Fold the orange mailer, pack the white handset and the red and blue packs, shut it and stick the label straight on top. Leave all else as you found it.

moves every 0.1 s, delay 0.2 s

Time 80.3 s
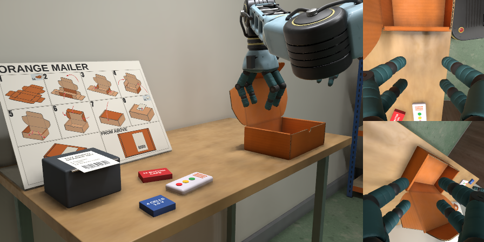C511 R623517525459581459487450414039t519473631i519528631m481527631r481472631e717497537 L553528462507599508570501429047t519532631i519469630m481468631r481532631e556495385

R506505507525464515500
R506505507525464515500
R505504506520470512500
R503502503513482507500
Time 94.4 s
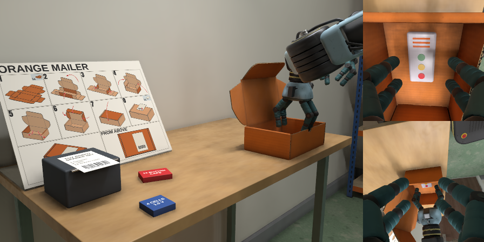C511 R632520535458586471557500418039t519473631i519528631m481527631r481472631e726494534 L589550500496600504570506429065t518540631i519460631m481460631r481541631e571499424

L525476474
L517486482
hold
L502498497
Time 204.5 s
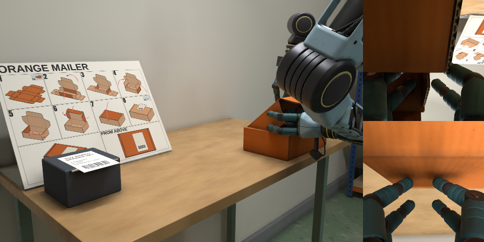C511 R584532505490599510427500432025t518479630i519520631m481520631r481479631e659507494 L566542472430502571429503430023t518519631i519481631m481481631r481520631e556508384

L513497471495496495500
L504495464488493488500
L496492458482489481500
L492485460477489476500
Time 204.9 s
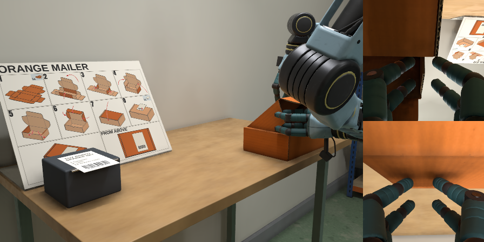C511 R584532505490599510427500432025t518479630i519520631m481520631r481479631e660507494 L570542465429506570430503429022t518519631i519481631m481481631r481519631e556508381

L492476466476490473500e483487477
L495466475476493471500e483486486
Ri500502501 L499462481478496471500e485488494
L501470489485499479500
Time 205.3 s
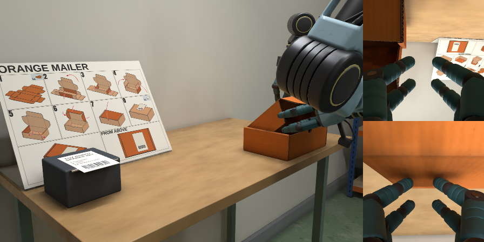C511 R584532505490599510427500432026t518479630i519521631m481520631r481479631e660507494 L568538452427540556439501421023t518519631i519481631m481481631r481519631e552505371

L502483494492500489500
hold
Rt500501501
hold
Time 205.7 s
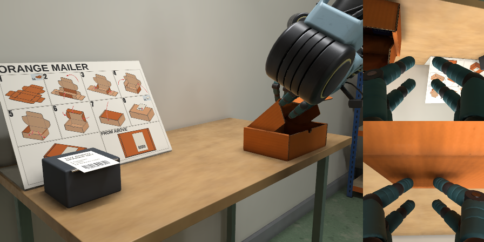C511 R584532505490599510427500432026t518479630i519521631m481520631r481479631e659507494 L568529446441568543442501419023t518519631i519481631m481481631r481519631e547502370

L503499502500501500500
L513494510499508499500
L524489521498516499500
L532489528498518498500
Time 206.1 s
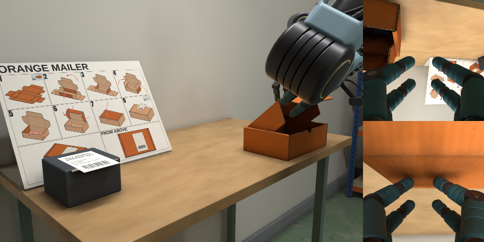C511 R584532505490599510427500432025t518480631i519521631m481520631r481479631e659507494 L568529446441568543442500419023t518519631i519481631m481481631r481519631e548502370

L534494531499515498500
L532502530
L528508527
L519514519
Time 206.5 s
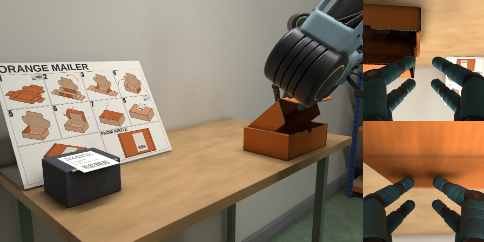C511 R584532505490599510427500432025t518480631i519521631m481520631r481479631e659507494 L578526455450571551429500430023t518519631i519481631m481481631r481519631e549504378

Ri500502500 L510518510
L503520503
L499521501500501500500
R501502497500501499500i500501500 L497520502
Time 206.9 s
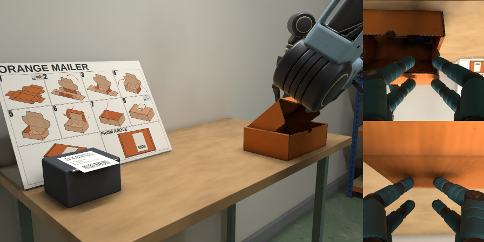C511 R584532505490599510427500432025t518480631i519521632m481520631r481479631e659507494 L585529462452571552427500432023t518519631i519481631m481481631r481519631e555507385

R501503495i500499500 L495519504
R502504495 L494516506r500501500e496497499
R502504496499500500500i500499500 L493514507
R503504496499500499500 L494513507m500499501
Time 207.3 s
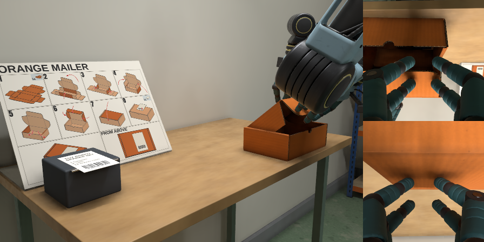C511 R584533504491599510426500432026t518480631i519522631m481520631r481479631e659508493 L584537464452571552426500433023t518519631i519481631m481481631r481519631e555508384

R503504497 L495512505
R503503497499500499500 L497508504
L498504502m500497502
Lm500496501
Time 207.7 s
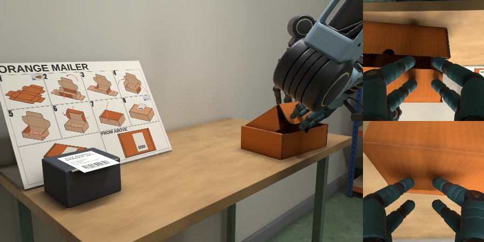C511 R585534503492599509426500433024t518480631i519520631m481520631r481479631e660508493 L582542466452571552426500433023t518519631i519481631m481483630r481520631e554507384

Ri500502500
Lm500495501
R499500500
R490497503i500502501e488497498 Lm500494502
R480495507499501499500
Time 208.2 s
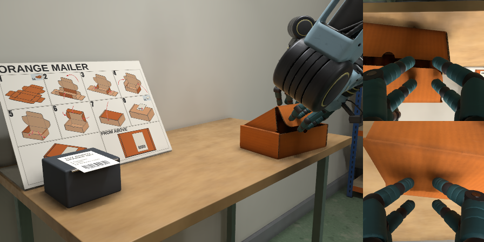C511 R585534503492599509426500433024t518480631i519520631m481520631r481479631e660508492 L582543466452571552426500433023t518519631i519481631m481483630r481520631e554507384

R472499507497503498500
R469506506496506496500
R469511503494508495500i500499500
R471513502494508495500
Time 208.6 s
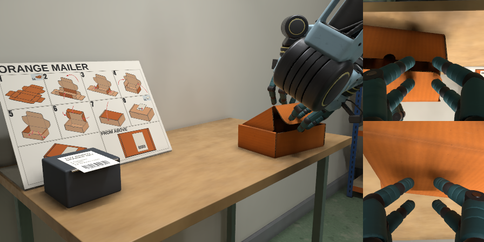C511 R580534505494600507425500434026t518480631i519521631m481520631r481479631e654506492 L582542467452571552426500433023t518519631i519481631m481479632r481520631e554507384

R480509501496506497500 Lm500499500
R490505500
hold
Lm500501500
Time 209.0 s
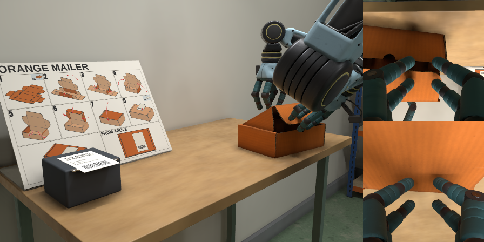C511 R570538506500600500420500440025t518480631i519521631m481520631r481479631e643501491 L581543466452571552426500433023t518519631i519481631m481479632r481520631e554507384

hold
hold
Rt500490500i500509500m500509500r500491500 Lm500501500
Rt500475500i500517501m500518502r500482502
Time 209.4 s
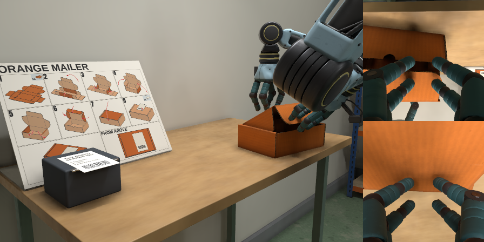C511 R569538506500600500419500441025t518480631i519521631m481520631r481479631e642501491 L582543466452571552426500433023t518519631i519481631m481479632r481520631e554507384

Rt500469501i500518502m500518502r500482502
Rt500472498i500518500m500518500r500482500 Lm500502500
Rt500475496i500519499m500515499r500486499
Rt500479495i500519498 Lm500502499
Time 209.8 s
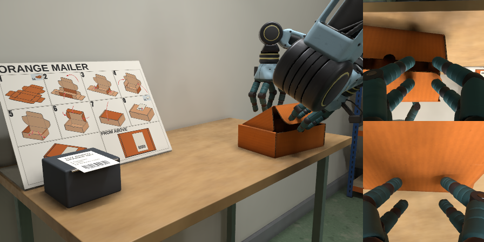C511 R569538506500600500419500441052t518463632i519531632m481531632r481469632e642501491 L582543466452571552426500433023t518519631i519481631m481479632r481520631e554507384

Rt500484496i500518497
Rt500486495i500515496m500502499
Rt500488495i500512497
Ri500509498
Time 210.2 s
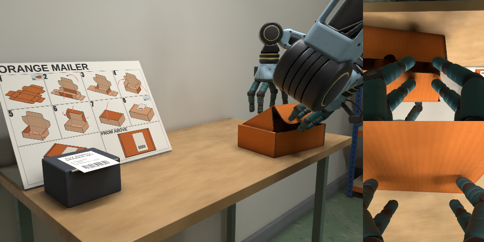C511 R569538506500600500419500441110t518429628i519555631m481548632r481453632e642501491 L582543466452571552426500433023t518519631i519481631m481481631r481520631e554507384

Ri500507499
Ri500507499 Lm500499501
Ri500507498
R499499500t500515507i500486503m500497500r500503500
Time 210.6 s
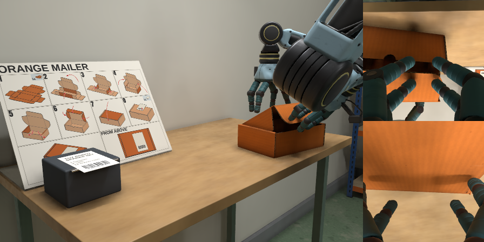C511 R569538506500600500419500441112t518417623i519568628m481548631r481452631e642501491 L582543466452571552426500433023t518519631i519481631m481481630r481520631e554507384

R495498501t500529509i500480504
R490498503499499501500
R488499503499496503500t500516502i500486501
R488501503499494505500t500511500i500489500
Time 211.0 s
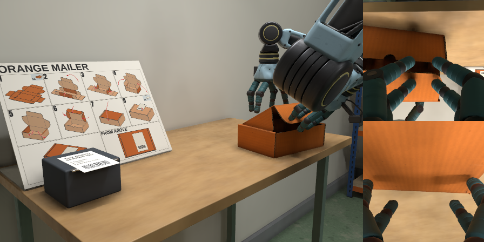C511 R568538506500600500419500441112t518432629i519562630m481547631r481454631e642500491 L582542466452571552426500433023t518519631i519481631m481481631r481520631e554507384

R490502501498491507500t500509500i500496500 Lm500498500
R491503500498490508500t500504500i500496500
R492503500497489509500i500500499
R492503499497489509500t500505500i500490500m500490500r500509500 Lm500498501
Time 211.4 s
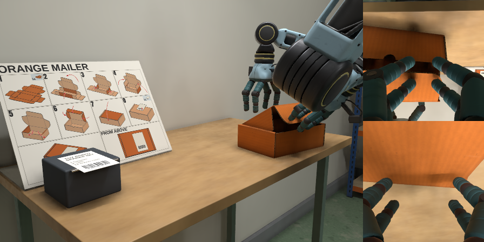C511 R564539507496600499423496436080t518452631i519548631m481546631r481455631e640499491 L581543466452571552426500433023t518519631i519481631m481481631r481520631e554507384

R492503499498488510500t500502500i500498500m500499500r500500499
R492503499498488510500t500507500i500488500m500489500r500511500
R492504500498489509500t500499500i500503500m500504500r500496500
R492504500497489509500
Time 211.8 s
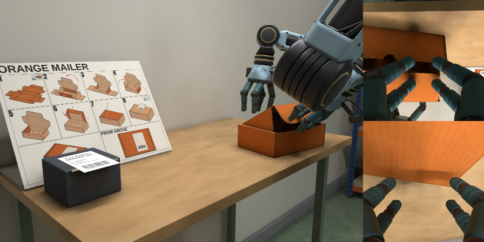C511 R561540507487599495432487428072t518455631i519543631m481542631r481458632e642500492 L581543466452571552426500433023t518519631i519481631m481481631r481520631e554507384

R492504500497489509500i500506500
R492503500497489509500
R495502500 Lm500497501
hold
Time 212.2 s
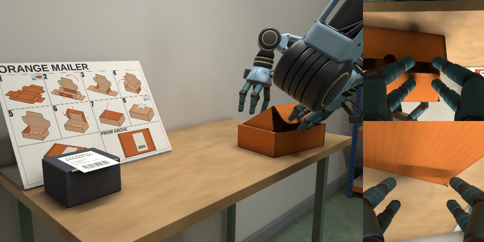C511 R557541507476597489446477419073t518455632i519544631m481544631r481456631e643500492 L581543466452571552426500433023t518519631i519481631m481481631r481520631e554507384

R500500499500499502500
hold
hold
R501502498
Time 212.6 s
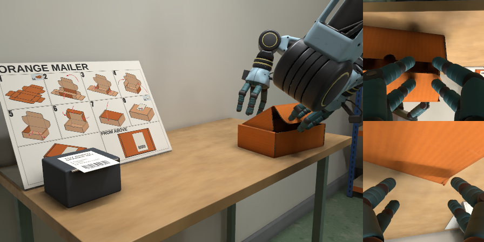C511 R556542507472595486452473416074t518455631i519545631m481545631r481455631e644500493 L581543466452571552426500433023t518519631i519481631m481481631r481520631e554507384

R502504497
R503507496500501500500
R504507497
R503505498 L500503502
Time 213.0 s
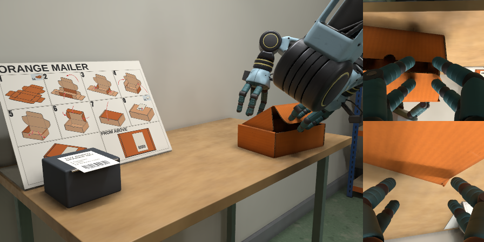C511 R556542507472595486453473416074t518455631i519545631m481545631r481455631e644501492 L581543466452571552426500433023t518519631i519481631m481481631r481520631e554507384

L500506505
L498508507m500497501
L496507509
L495505509m500496501
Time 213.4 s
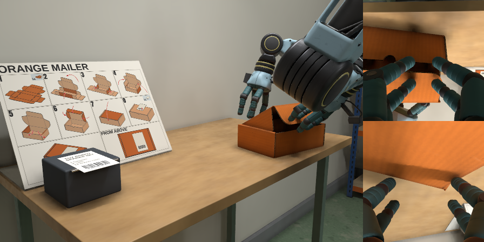C511 R556544506471595486452473417074t518455631i519545631m481545631r481455631e645502492 L581543467452571552426500433023t518519631i519481631m481481631r481520631e555507384

L495503509
L494502509
L494501509
hold
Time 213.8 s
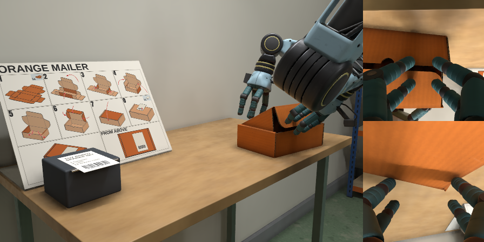C511 R557544506471595486452473417075t518455631i519545631m481545631r481455631e645502492 L580545470452571552426500433023t518519631i519481631m481480631r481520631e555507385

hold
Rt501501499
R501501498501500499500
Lm500498500
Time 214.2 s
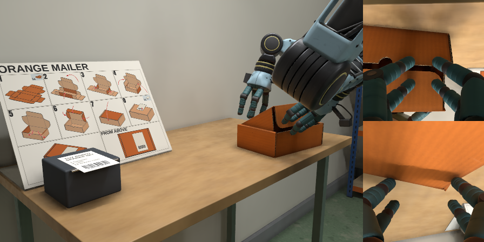C511 R556544506471595485452473417075t518455631i519545631m481545631r481455631e645502492 L579546472453571552426500433023t518519631i519481631m481480631r481520631e555507386

hold
R501501499
R501501498502500501500 L498500502
R501501498503500502500 L498500503
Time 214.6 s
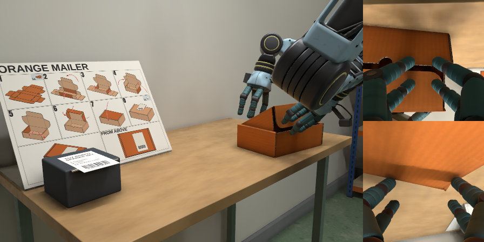C511 R557544506472595486452473417074t519455630i519545631m481545631r481455631e645502492 L579546472453571552426500433023t518519631i519481631m481480631r481520631e555507386

R502501498505500503500t500500501 L498501503
R502502497506500504500 L499502502m500499501
R503502497508500505500 L499503500
R503503496509499505500 L500505499
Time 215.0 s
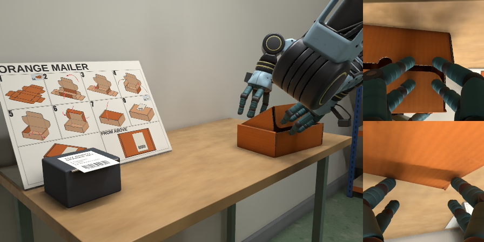C511 R557544506469594489452474416074t519455631i519545631m481545631r481455631e646503492 L578546473453571552426500433023t518519631i519481631m481480631r481520631e555507386

R503503496509499505500 L500505499
R503504496509499505500 L501506498
R503504496509499506500 L501505498
R503505496510499506500 L502504496
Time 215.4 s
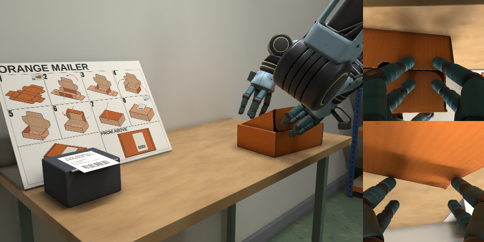C511 R557544505463593497453479414074t519455631i519545631m481545631r481455631e650505491 L578548473453571552426500433023t518519631i519481631m481480631r481520631e555507386

R502504497510499505500 L505497489
R502504497509499505500i500499501 L506489480
R502504497509500505500 L498482474
R502504497508500505500 L489479474m500501500
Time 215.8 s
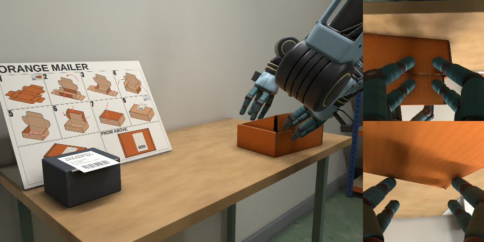C511 R557544505456590506455484412075t519455631i519546631m481545631r481455631e655508490 L580549470452571552426500433023t518519631i519481631m481480631r481520631e555507385

L487483481
R500503498504500501500
hold
Ri500498501
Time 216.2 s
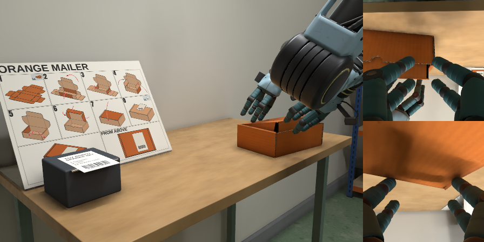C511 R558544504452587512456487411075t519455631i519546631m481545631r481455631e659510489 L577542463453571553426500433023t518519631i519481631m481480632r481520631e551505378

R500502500t499500500
R501502500501501499500t499500500
R503502499500505496500t500500499
R506502497498511492500t500500499i500498500
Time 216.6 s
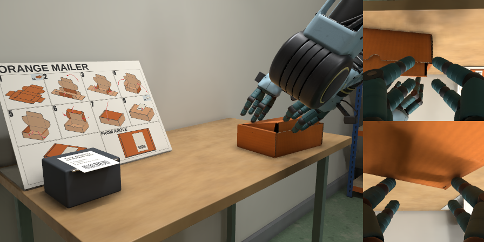C511 R558544504452587512456488411075t518455631i519545631m481545631r481455631e659510489 L577542462452571552426500433023t518519631i519481631m481480631r481520631e551505378

R508502496497515489500
R509501495497516488500
R510501495497516488500
R511501495496517487500
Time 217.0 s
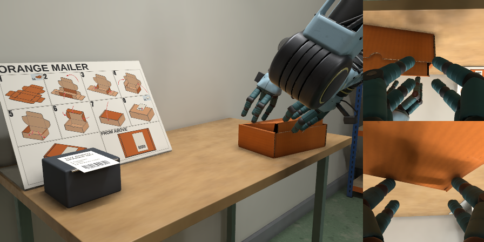C511 R560544503461591514445489417075t518455630i519546631m481545631r481455631e657510487 L576542462452571552426500433023t518519631i519481631m481480631r481520631e551505378

R511501495496517487500t501500501
R511502495496517487500
R511502495496515488500i500497501
R511503495495513488500t501501500
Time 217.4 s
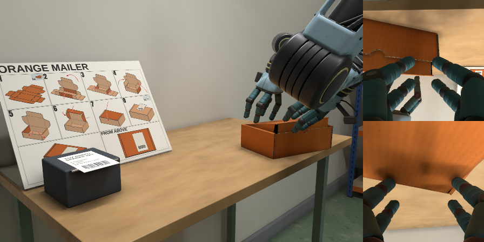C511 R563545502477596515429494430076t518454631i519546631m481545631r481455631e651508485 L576542462452571552426500433023t518519631i519481631m481480631r481520631e551505378

R510504496494508490500
R509506497493504491500t500501500
R507506498492501492500i500496500
R505506499492500493500
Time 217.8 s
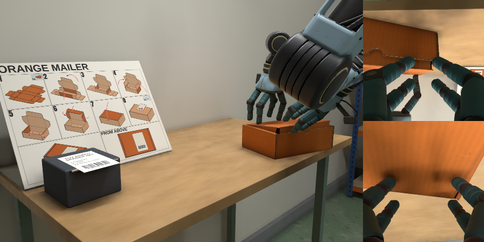C511 R567545500491599510419499441075t519455631i519546631m481545631r481455631e646507484 L576542462452571552426500433023t518519631i519481631m481480631r481520631e551505378

R503507500493500493500
R502507500494500494500t500499500i500496500
R502506499
hold
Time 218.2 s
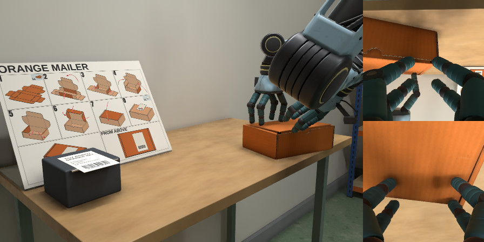C511 R568547500499600501419500441073t519456631i519545631m481545631r481455631e643505484 L576542462452571552426500433023t518519631i519481631m481480631r481520631e551505378

Ri500501500
Ri500502500
hold
Ri500502500
Ri500502500
Ri500502500
R501503499500497499500i500501500
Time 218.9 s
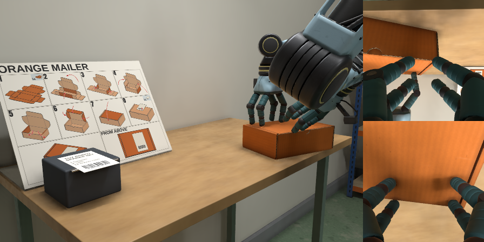C511 R568547500500600499419500441073t518455631i519544631m481545631r481455631e641504484 L576542462452571552426500433023t518519631i519481631m481480631r481520631e551505378

R499503498500495499500
R498503498500491499500
R496503497500489499500
R495504496500488499500m500502501
R495504495500488499500m500504501
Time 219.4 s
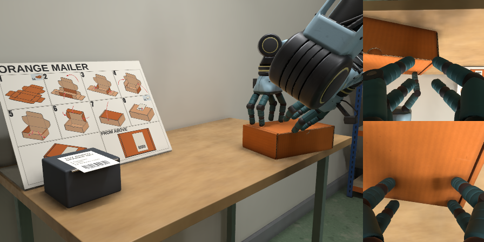C511 R567547499500600499422500438075t519454631i519545631m481543631r481455631e641503484 L577542462452571552426500433023t518519631i519481631m481480631r481520631e551505378

R496504495500488499500m500507501
R496504495500488499500t500501500m500509501
R496504495500489499500m500511500
R496504496500490499500m500512500
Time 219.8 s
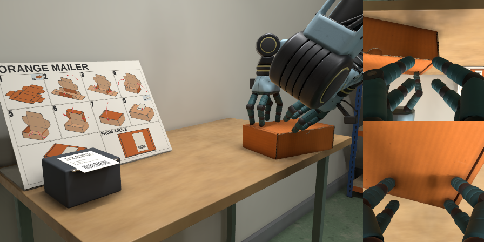C511 R565547499500600499431499428075t519454631i519545631m481539631r481455631e640502485 L577542462452571552426500433023t518519631i519481631m481480631r481520631e551505378

Rm500513500
hold
Ri500499500m500510499
hold
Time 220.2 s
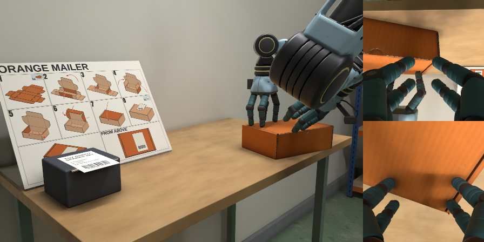C511 R564547498501600499439500421075t519455631i519546631m481543632r481455631e638501485 L577542462452571552426500433023t518519631i519481631m481480631r481520631e551505378

Rm500511499
R500502498t499494501i500504500m500517498r500494500 L497499497500501501500t500504500i500496500m500497500r500503500
R500493498t499486500i500513500m500526496r500488500 L483492489497504505500e484487491
R500484499t499483500m500528496 L467485480494509510500t500503500i500497500
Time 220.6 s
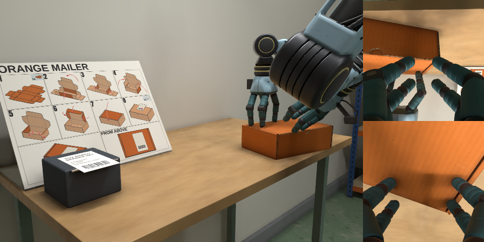C511 R564547498501600499439500421075t519455631i519546631m481543632r481455631e638501485 L577542462452571552426500433023t518519631i519481631m481480631r481520631e551505378

R501475500500497500500t500489499i500508500m500523495 L453482478493512516500
R504471501500494501500t500499500i500502500m500499501 L447484480494513519500
R510472504500485502500m500490503 L444488485497513522500
R517475508500476504500t501503500m500488503 L443491488498513523500
